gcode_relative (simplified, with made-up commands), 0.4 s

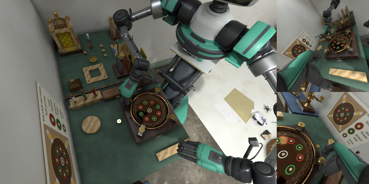R 503 -65 101, -1 -1 -100, 99 14 -1, 25, tips 8 27 124, 24 66 125, 6 69 125, -11 43 56, -22 42 51. L 514 321 208, 5 -17 -98, -24 95 -18, 92, tips 15 7 124, 21 -100 126, 4 -101 125, -12 -101 122, -27 -100 105. Base. Camera 755 188 805, -40 -31 -86, -71 70 8

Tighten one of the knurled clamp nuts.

T1 G91 G1 X0.0 Y0.0 Z0.0 A0.0 B0.0 C0.0 S52.2
T1 M100 (thumb) 5.1 -18.7 0.2
T1 M100 (index) -0.1 14.0 1.1
T1 M100 (middle) 0.0 13.0 1.0
T1 M100 (ring) 0.1 -0.6 3.8
T1 M100 (little) -0.4 -1.0 3.0
T2 G91 G1 X0.0 Y0.0 Z0.0 A0.0 B0.0 C0.0 S91.9
